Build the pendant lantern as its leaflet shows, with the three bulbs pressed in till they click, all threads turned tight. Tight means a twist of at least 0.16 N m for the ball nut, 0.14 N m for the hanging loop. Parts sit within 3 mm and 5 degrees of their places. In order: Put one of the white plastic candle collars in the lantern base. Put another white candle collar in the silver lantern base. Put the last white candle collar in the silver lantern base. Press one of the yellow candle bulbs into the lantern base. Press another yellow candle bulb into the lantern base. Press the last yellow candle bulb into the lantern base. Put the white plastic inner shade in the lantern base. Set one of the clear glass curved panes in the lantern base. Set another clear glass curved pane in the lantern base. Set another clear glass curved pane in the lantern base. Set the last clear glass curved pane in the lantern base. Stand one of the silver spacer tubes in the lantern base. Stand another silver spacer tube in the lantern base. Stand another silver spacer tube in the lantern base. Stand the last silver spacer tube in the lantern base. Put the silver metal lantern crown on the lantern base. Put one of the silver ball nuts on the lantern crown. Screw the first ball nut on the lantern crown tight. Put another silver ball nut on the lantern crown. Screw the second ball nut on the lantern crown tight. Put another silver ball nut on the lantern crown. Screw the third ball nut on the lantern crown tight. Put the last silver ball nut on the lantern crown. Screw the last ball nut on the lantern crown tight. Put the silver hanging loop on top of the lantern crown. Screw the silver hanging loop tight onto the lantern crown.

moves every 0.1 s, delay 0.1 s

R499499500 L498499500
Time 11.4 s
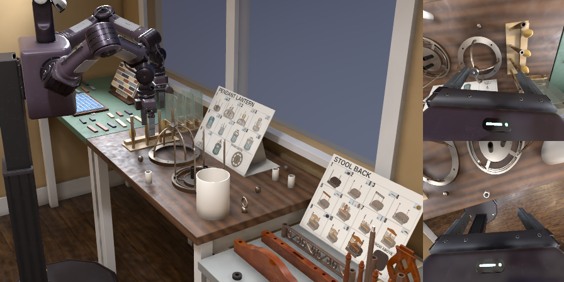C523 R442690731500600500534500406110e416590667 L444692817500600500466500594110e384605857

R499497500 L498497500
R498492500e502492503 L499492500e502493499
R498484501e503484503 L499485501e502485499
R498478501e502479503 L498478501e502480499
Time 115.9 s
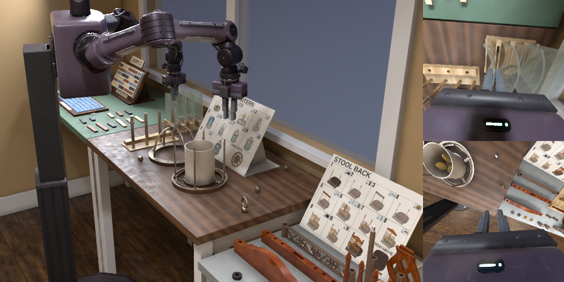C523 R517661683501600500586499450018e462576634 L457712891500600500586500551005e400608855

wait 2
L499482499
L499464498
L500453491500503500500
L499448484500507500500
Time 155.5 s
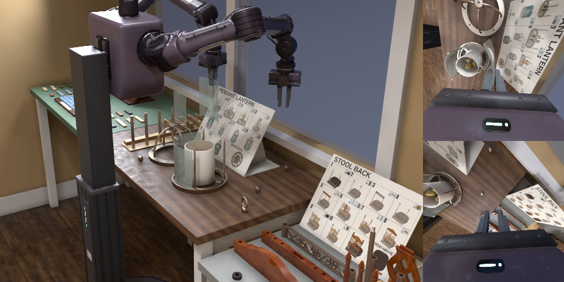C523 R568661717500600500597500475018e528575656 L505660777500600500579500561005e448567824

L512502452500502500500e529505466
L509505462e523506472
L506507475499501499500e515506481
L502504489
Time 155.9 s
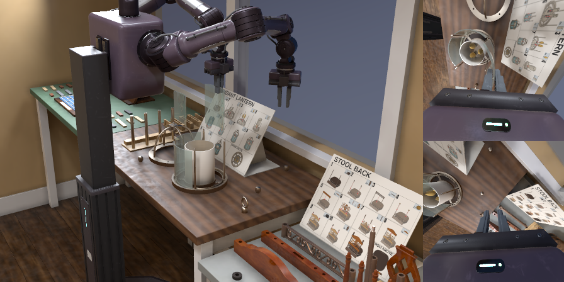C523 R568661716500600500597500474018e528575656 L511662756500600500581500559005e461569808

L499500498
hold
hold
L498499500
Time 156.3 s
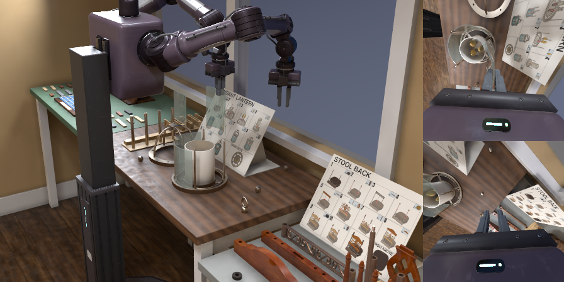C523 R568661717500600500597500475018e528575656 L511663756500600500581500559005e461569808

hold
hold
hold
hold
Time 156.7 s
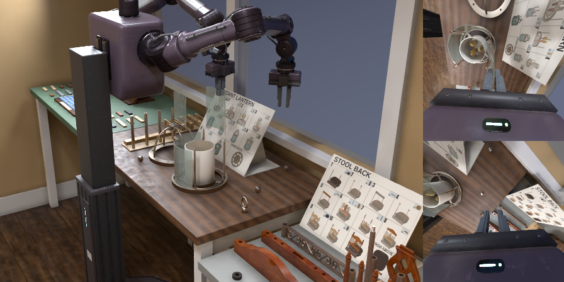C523 R568661717500600500597500474018e528575656 L511663756500600500581500559005e461569808

hold
L498499501
L498499502
hold
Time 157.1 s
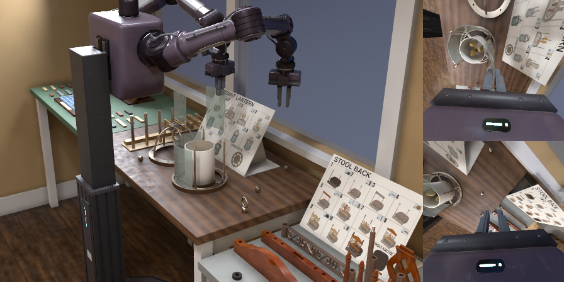C523 R568661717500600500597500475018e528575656 L511663756500600500581500559005e461569808

hold
L497513500
L497528500501501501500
L498539500
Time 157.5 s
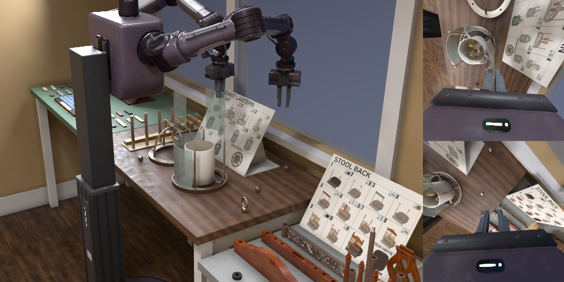C523 R568661717500600500597500475018e528575656 L510667756500600500581500558005e462570808

L499545500500500500500
L498548500e513527495
L498547501e512526493
L498546501e511528493
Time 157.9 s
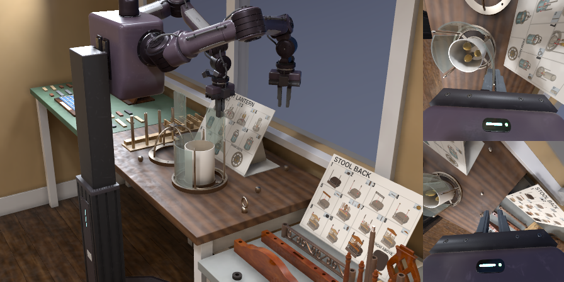C523 R568661717500600500597500475018e528575656 L511688756499600501581500558005e468581806

L498544500e509528494
L498534500
L498522500
L498510500
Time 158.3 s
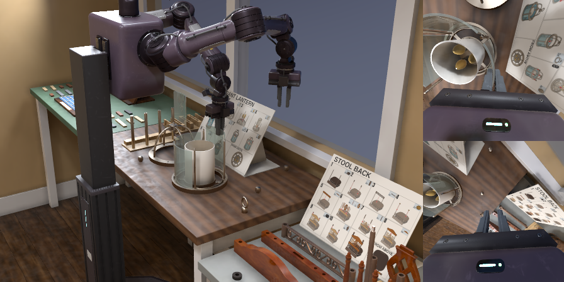C523 R568661717500600500597500475018e528575656 L511707756499600500581500558005e472594803

L497502501
L498499501
hold
hold
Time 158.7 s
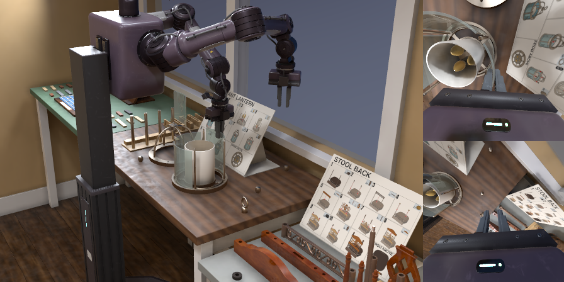C523 R568661717500600500597500475018e528575656 L511708756499600501581500558005e472595803

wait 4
L498498500
hold
hold
L499499500
hold
hold
hold
